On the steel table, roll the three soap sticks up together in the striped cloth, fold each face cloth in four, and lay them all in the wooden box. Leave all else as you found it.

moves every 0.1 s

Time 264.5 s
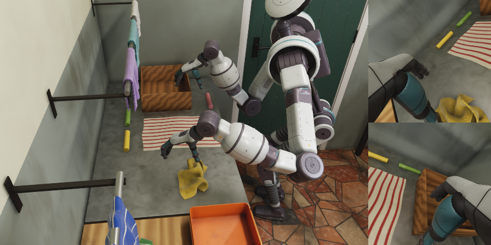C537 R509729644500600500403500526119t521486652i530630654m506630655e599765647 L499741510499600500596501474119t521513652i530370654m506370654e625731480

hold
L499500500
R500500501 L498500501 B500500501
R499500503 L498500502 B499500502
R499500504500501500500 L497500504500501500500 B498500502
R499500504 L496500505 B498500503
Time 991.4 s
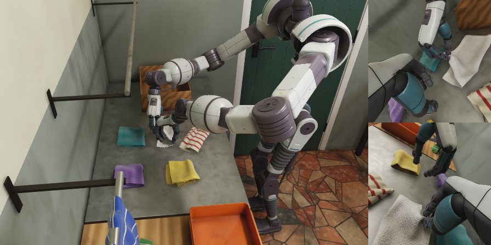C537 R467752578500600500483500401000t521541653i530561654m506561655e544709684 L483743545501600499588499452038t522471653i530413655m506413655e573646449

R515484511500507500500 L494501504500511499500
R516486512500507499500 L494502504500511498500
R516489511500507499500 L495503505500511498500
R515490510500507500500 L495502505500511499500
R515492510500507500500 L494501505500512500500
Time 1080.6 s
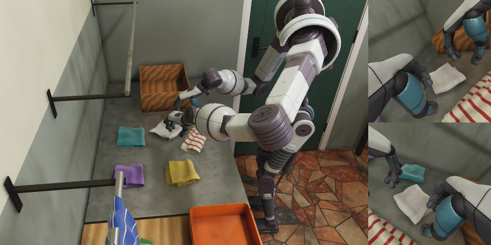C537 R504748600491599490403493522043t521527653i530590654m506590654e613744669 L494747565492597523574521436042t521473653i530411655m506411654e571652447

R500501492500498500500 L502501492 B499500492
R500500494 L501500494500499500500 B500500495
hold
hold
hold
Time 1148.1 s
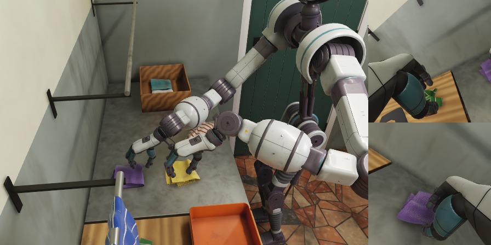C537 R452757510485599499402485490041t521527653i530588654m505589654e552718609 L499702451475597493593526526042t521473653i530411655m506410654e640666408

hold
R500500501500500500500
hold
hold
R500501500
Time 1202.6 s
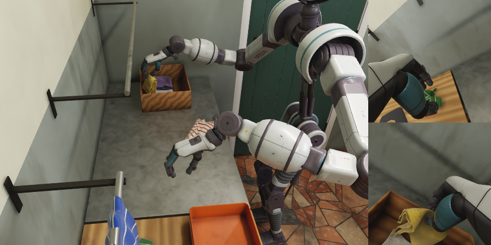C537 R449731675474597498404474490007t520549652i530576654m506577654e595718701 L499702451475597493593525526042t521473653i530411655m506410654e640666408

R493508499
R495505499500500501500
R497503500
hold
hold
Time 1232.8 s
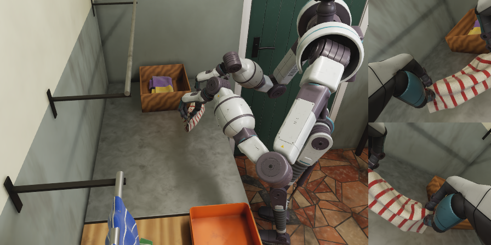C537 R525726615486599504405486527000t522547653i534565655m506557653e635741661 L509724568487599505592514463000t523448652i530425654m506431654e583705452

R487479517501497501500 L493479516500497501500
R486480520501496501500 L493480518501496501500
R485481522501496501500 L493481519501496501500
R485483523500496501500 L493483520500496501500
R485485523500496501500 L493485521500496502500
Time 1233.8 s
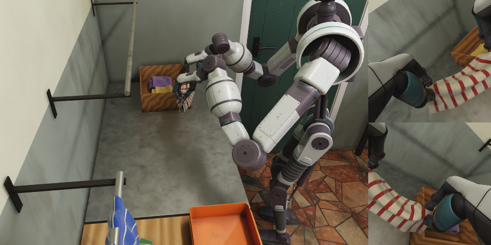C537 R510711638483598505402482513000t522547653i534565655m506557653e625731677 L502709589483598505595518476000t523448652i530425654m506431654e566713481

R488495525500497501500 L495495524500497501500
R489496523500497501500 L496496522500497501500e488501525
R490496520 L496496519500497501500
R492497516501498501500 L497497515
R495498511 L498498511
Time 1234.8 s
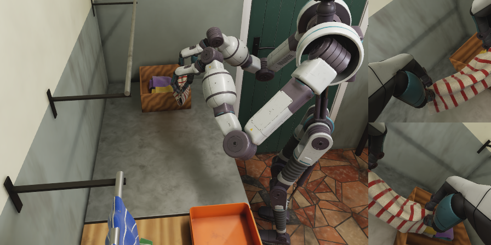C537 R504709651481598505402481508000t522547653i534565655m506557653e624726685 L499707601482598503596519481000t523448652i530425654m506431654e560714495

hold
hold
hold
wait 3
R498499505500499500500 L500499505
R496499511 L499499511
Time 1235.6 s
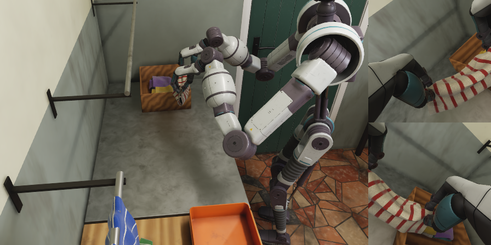C537 R503709652481598505402481507000t522547653i534565655m506557653e624726686 L499707602482598504596519481000t523448652i530425654m506431654e560714496

R495499517500499500500 L498499517500499500500
R494499520500498500500 L498499520500498500500
R492498523 L498499523500498501500
R492498525501498500500 L497499525500498501500
R492499527501498500500 L497500527500498500500e492498527
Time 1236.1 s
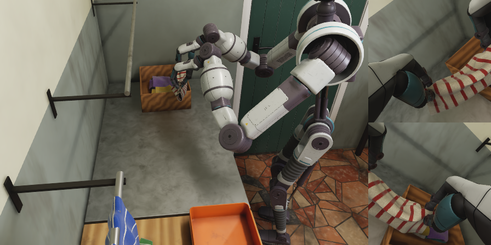C537 R499709664482598506402481504000t522547653i534565655m506557653e625723691 L497707614481598503597519484000t523448652i530425654m506431654e557715507

R491499528501498501500 L497499528500498500500e492497528
R491499530501498501500 L497498529500498500500e493497529
R491499530501497500500 L497499530500498500500e495497530
R491499529 L497499530500498501500e495497529
R492499529500498500500 L497499528500498501500e496497528
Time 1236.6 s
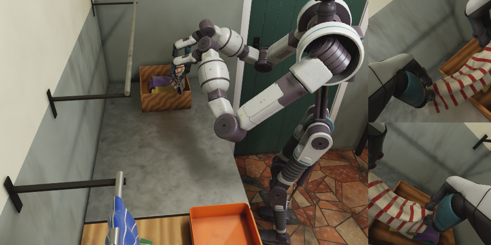C537 R494709679481598507402481500000t522547653i534565655m506557653e625718698 L495707630481598502597519488000t523448652i530425654m506431654e553713523

R493501527501498500500 L497500526500498500500e497497526
R494498526 L497499526e497496525
R494498526 L498499527501499500500e498496525
R494502527500499500500 L498502527e499497525
R494502528500498500500 L497501528500498500500e499495526
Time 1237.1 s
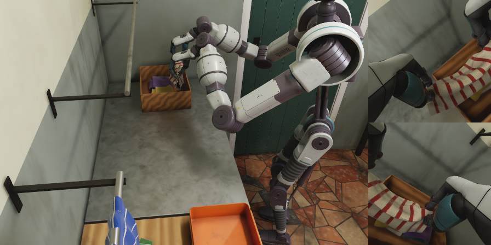C537 R491709693481598507402482498000t522547653i534565655m506557653e626714703 L494707644482598502598518490000t523448652i530425654m506431654e552711537

R494502529501498499500 L498502529e499494527
R494504530 L499504530500499500500e500494526
R494504529 L498505529500499499500
R494502527500499500500 L497502527
R495503525501499499500 L498503525501499499500
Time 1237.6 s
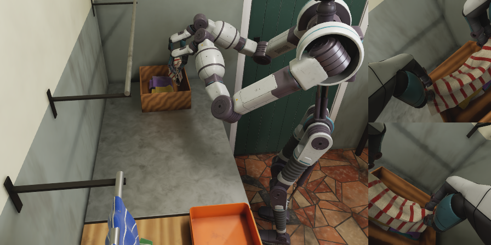C537 R488711709483598507402483495000t522547653i534565655m506557653e625709707 L492709659484599501598516493000t523448652i530425654m506431654e552707552

R496504522501499499500 L499504523
R497502519 L499503520
R498501515 L499501515500500500500
R498502511 L499501510
R499501505 L500500505
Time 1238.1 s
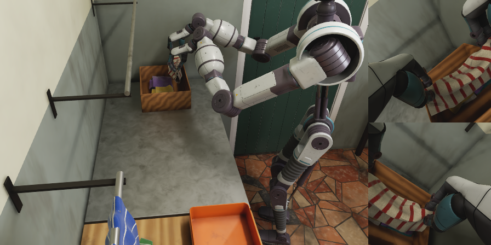C537 R486713717484598508401484495000t522547653i534565655m506557653e624706709 L492711668485599500599515493000t523448652i530425654m506431654e553705561

L500500501
hold
hold
hold
hold
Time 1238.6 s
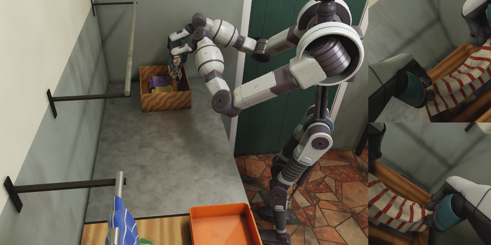C537 R486713717484598508401484495000t522547653i534565655m506557653e624706709 L492711668484599501599516493000t523448652i530425654m506431654e553705561

hold
R500499500
hold
hold
hold
R500500500500500499500 L501500500
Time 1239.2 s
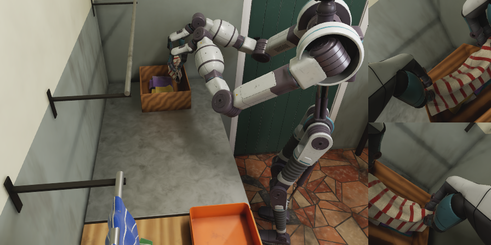C537 R486713717483598508401484495000t522547653i534565655m506557653e624706709 L492711668484599501599516493000t523448652i530425654m506431654e553705561

R501503500 L501503500500499499500
R501506500500500498500 L501506500500500498500
R502509500500500497500 L502509500500500498500
R501510500500500497500 L502511500500500497500
R501513500500500497500 L502513500500500496500e501502499
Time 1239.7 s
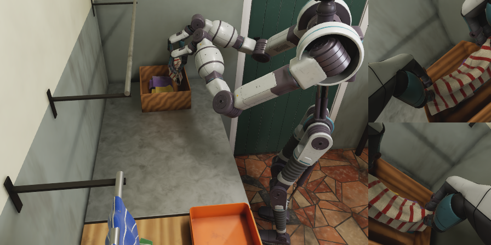C537 R487717717487599508401488495000t522547653i534565655m506557653e624706709 L493715668488599501599512493000t523448652i530425654m506431654e554707561

R502515500500500496500 L502514500500500496500
R502515500500501495500 L503515500500500496500
R502515500501501495500 L503515500500500496500
R502515500501500496500 L503515500500500496500
R501515500500500496500 L503515500500500495500
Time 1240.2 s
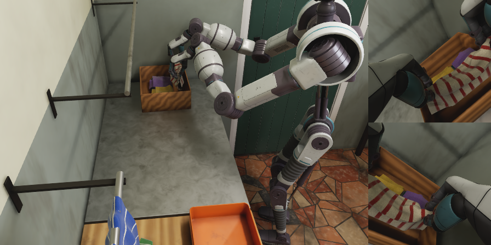C537 R488725717495599509400496496000t522547653i534565655m506557653e623707708 L494723668495600500600505493000t523448652i530425654m506431654e556709561

R501514501500501496500 L502514500500500495500
R501514501500501495500 L501513500500500495500e496496497
R501514500500500495500 L501515500500500495500e490492494
R501515499500500494500 L501514500500500495500e493494496
R501516499501500494500 L502517499500500494500
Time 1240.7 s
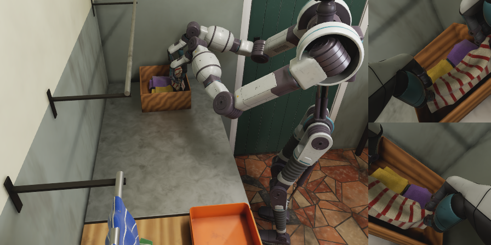C537 R489734717504600509400505497000t522547653i534565655m506557653e620707707 L495732668505600499600495493000t523448652i530425654m506431654e555707560

R501515500501500494500 L501516500500500494500
R501515500500500494500 L501515500500500494500
R501515500500501494500 L501514500500500494500
R500513500500501495500 L501513500500500495500e499499501
R500510500500500496500 L501510500500499496500e495495499
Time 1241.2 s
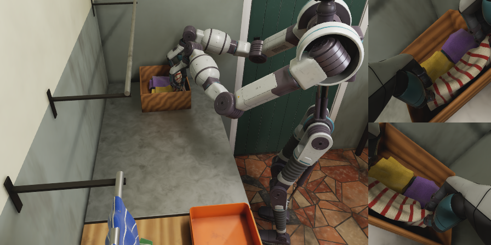C537 R489742717515598509401515498000t522547653i534565655m506557653e617706705 L496740668516599499599484493000t523448652i530425654m506431654e556708561

R500508500500500497500 L501508500500499497500e494494498
R501506500500500497500 L500506500500500497500e495495497
R501503500 L500503499e496497498
hold
hold
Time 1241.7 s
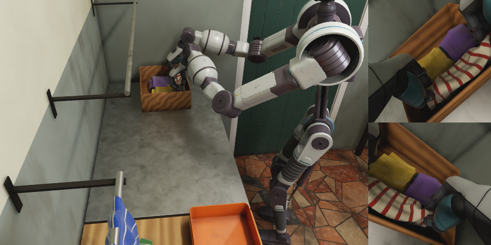C537 R490745718519598509402519498000t522547653i534565655m506557653e615705704 L496743668519598499598480494000t523448652i530425654m506431654e554706560

hold
L500499500
hold
L500498500
hold
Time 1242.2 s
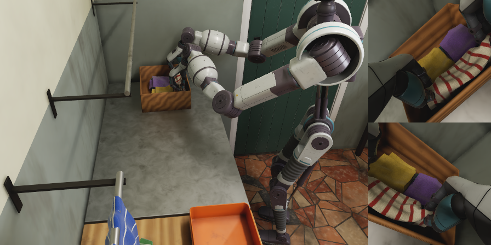C537 R490745718519598509402519498000t522547653i534565655m506557653e615706704 L496743668519598499598481494000t523448652i530425654m506431654e554706560

hold
hold
hold
R500501500 L500501500
R500502500501500499500 L500502500500500499500
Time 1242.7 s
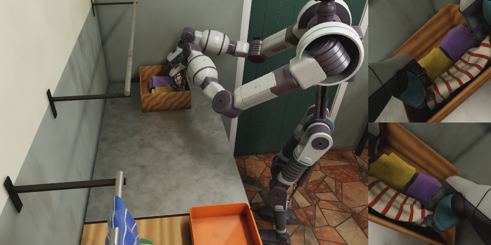C537 R490745718519598509402519498000t522547653i534565655m506557653e615706704 L496743669519598499598481494000t523448652i530425654m506431654e554706560

R500504499501500498500 L500504500500500498500
R499505499500500497500 L499505499500500498500
R499506500500500497500 L499506499500500497500
R499506500500500497500 L500506500500500497500
R500506500500500497500 L500506500500500497500
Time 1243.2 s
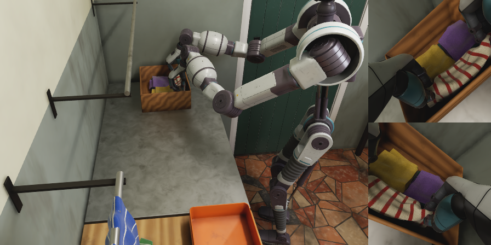C537 R490748717523597509403524498000t522547653i534565655m506557653e612705703 L496746668524597498597476494000t523448652i530425654m506431654e554706561

R500506500500500497500 L500506500500500497500
R499506500 L499506500500500498500
R499507500500500498500 L499506500500500498500
R499507500501500497500 L499507500500500497500e497497501
R499507500501501497500 L499507500500500497500e494494499
